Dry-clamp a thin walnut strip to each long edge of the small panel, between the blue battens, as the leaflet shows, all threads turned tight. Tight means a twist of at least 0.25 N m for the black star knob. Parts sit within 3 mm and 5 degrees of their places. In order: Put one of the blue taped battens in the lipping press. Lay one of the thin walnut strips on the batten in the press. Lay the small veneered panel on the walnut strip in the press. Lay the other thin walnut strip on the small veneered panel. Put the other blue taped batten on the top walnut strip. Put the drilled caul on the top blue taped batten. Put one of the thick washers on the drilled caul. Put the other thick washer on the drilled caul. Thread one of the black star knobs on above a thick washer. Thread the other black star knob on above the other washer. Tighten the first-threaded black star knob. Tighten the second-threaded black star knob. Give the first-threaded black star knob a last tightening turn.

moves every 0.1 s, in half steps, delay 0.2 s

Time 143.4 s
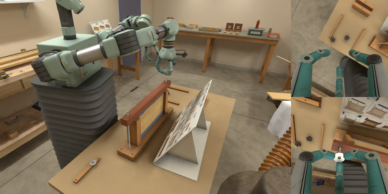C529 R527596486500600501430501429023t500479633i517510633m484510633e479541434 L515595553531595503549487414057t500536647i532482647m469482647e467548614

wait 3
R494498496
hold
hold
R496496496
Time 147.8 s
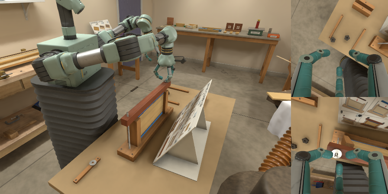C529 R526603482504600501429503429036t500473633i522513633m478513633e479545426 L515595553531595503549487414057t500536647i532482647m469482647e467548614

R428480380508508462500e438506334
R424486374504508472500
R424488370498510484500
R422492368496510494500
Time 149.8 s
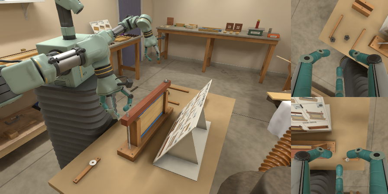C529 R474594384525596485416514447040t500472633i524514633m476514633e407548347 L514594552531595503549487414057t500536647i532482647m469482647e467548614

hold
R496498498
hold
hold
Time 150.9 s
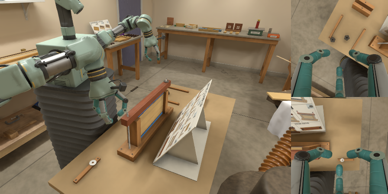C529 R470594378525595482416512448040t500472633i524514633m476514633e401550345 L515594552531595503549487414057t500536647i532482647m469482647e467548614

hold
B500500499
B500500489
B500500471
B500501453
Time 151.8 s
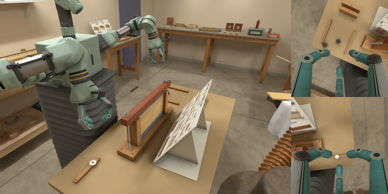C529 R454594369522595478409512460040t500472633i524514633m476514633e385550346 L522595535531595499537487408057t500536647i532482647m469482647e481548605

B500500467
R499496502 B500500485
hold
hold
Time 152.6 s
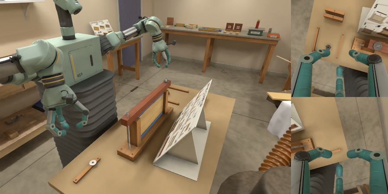C529 R438595363519595476405512471042t500471633i525515633m475514633e363550349 L527595519531595495525487404057t500536647i532482647m469482647e498548591

R506612552511484511500
R505620557514480513500
R505622557514480513500
R505624557514480513500
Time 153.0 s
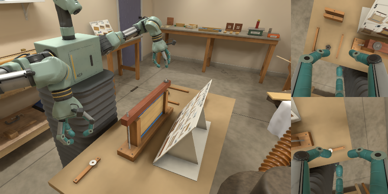C529 R439611370516597481406509466044t500470633i526515633m474515633e367554348 L527594519531595495525487404057t500536647i532482647m469482647e498548591

R504620553514480515500e559542494
R503616549517482516500
R504604538517486518500
R502590531517490518500
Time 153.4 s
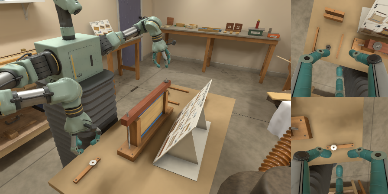C529 R440628378511599489410505457044t500470633i526515633m474515633e375561347 L527594519531595495525487404057t500536647i532482647m469482647e498548591

R501574518512494513500
R498558509
R499536504
hold
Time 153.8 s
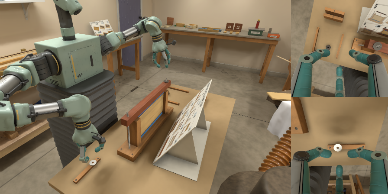C529 R441644383501600498412500452044t500470633i526515633m474515633e383568346 L527595519531595495525487404057t500536647i532482647m469482647e498548591

R498504501502500499500
hold
hold
hold
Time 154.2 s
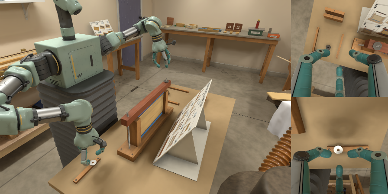C529 R441649384500600500413500451044t500470633i526515633m474515633e385570347 L527594519531595495525487404057t500536647i532482647m469482647e498548591

hold
R501516502
R504534505
R504546505500498500500
R501544504
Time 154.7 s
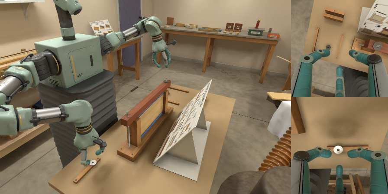C529 R441649384500600500413500451044t500470633i526515633m474515633e384571347 L527594519531595495525487404057t500536647i532482647m469482647e498548591

R499536502
R498528501
R498518501
hold
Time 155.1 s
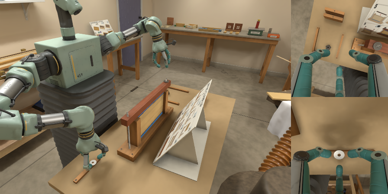C529 R442656384500600500413500450044t500470633i526515633m474515633e386574347 L527595519531595495525487404057t500536647i532482647m469482647e498548591

hold
hold
hold
hold
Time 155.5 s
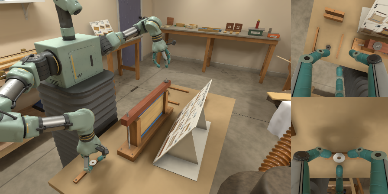C529 R442659384500600500413500450044t500470633i526515633m474515633e387576347 L527594519531595495525487404057t500536647i532482647m469482647e498548591

hold
Rt500503500i495497500m505497500
hold
Rt500506500
Rt500505500i495497500m505497500
Rt500504500i495497500m505497500
Rt500503500i495497500m505497500
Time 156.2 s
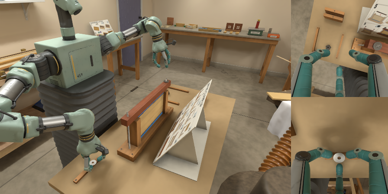C529 R442659384500600500413500450035t500473633i522513633m478512633e387576347 L527595519531595495525487404057t500536647i532482647m469482647e498548591

Rt500503500i495497500m505497500
Rt500503500i495497500m505497500
Rt500504500i500500499m501500499
Rt500501498i497498497m503498497
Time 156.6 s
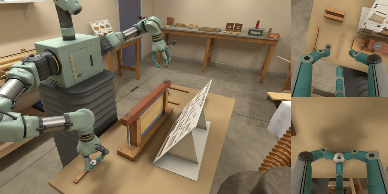C529 R442659384500600500413500450024t500478633i517510633m484509633e387576347 L527595519531595495525487404057t500536647i532482647m469482647e498548591

Rt500502497i496497496m505498496
Rt500501498m504497497
R498496501m504498498
R498490501i495498498
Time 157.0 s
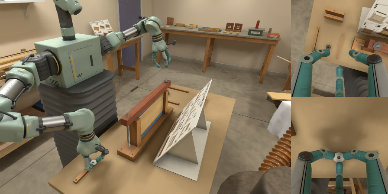C529 R442659384500600500413500450023t500478632i516509633m484509633e387576347 L527595519531595495525487404057t500536647i532482647m469482647e498548591

R498484501
R498480501
R498476501
R498472501
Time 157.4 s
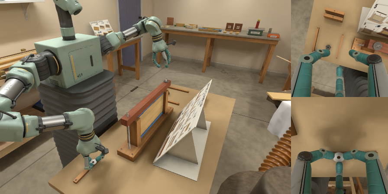C529 R442658384500600500413500450023t500478632i516509633m484508633e387575347 L527595519531595495525487404057t500536647i532482647m469482647e498548591

R498474501
R498482501
hold
hold
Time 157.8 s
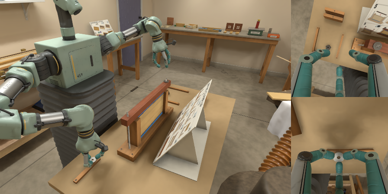C529 R442654384500600500413500450023t500478632i516509633m484508633e386574347 L527594519531595495525487404057t500536647i532482647m469482647e498548591

hold
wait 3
R499474502497502497500
R501446502493502491500
R505412505487502485500
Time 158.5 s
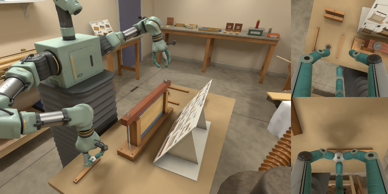C529 R442653384500600500413500450023t500478632i516509633m484508633e386573347 L527595519531595495525487404057t500536647i532482647m469482647e498548591

R511390509484504481500e496444501
R523376514487506483500e509436504
R534370518489506484500e522430506
R546372523494506485500e536434511
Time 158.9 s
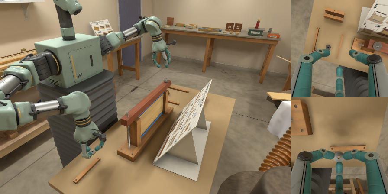C529 R443640385508599494413504452023t500478632i516509633m484508633e384568346 L527594519531595495525487404057t500536647i532482647m469482647e498548591

R556376528493508483500e547434514
R565384532495508481500e555436518
R574390535495508481500
R581394538502508491500
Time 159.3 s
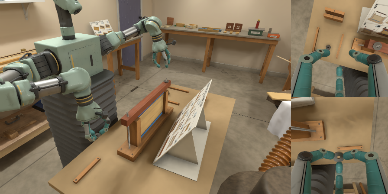C529 R450623388515598490411509454023t500478632i516509633m484508633e388557348 L527594519531595495525487404057t500536647i532482647m469482647e498548591

R585400539510506506500
R587408536516506520500
R584416535519506530500
R580430534519504530500
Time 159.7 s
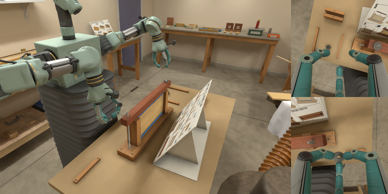C529 R464604394519598489410513459023t500478632i516509633m484508633e399547352 L527594519531595495525487404057t500536647i532482647m469482647e498548591

R573448532516504527500
R550480523
R527508513505502509500
R507518504
